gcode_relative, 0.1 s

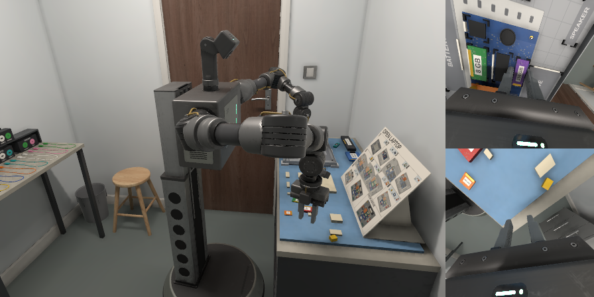R 453 -259 904, 0 0 -100, 93 -36 0, 31. L 408 456 844, 0 1 -100, -99 -10 0, 27. Base. Camera 415 -1077 1509, -27 88 -40, 96 27 -4

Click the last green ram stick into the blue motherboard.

T2 G91 G1 X0.2 Y0.0 Z1.1 A0.0 B0.0 C0.0 S35.7
